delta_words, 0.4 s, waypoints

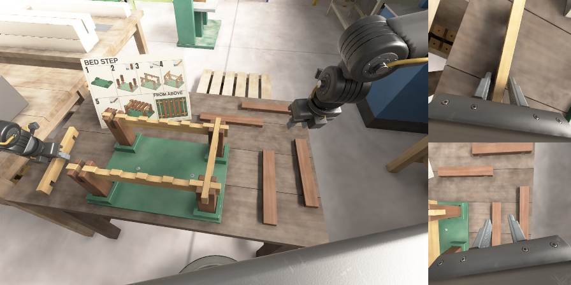R 253 443 402, -2 94 34, 100 0 8, 36. L -626 678 434, -1 95 31, 100 0 5, 36. Base. Head -10 53. Camera 699, 0 80 60, 100 0 0

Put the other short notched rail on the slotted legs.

R right 0 L up 1 close 36 B500500500
